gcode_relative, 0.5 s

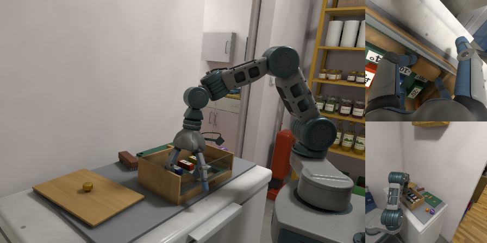R 459 119 69, -1 16 -99, 37 92 15, 67, tips 0 -42 157, 97 0 156, 0 44 157, -97 0 155. Base. Camera 76 836 465, 48 -84 -25, -86 -50 6

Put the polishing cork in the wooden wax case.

G91 G1 X0.0 Y0.0 Z0.0 A0.0 B0.0 C0.0 S73.6
M100 (thumb) 0.0 -9.6 1.5
M100 (index) 3.8 0.0 -2.1
M100 (middle) 0.0 13.5 2.6
M100 (ring) -3.9 0.0 -2.7
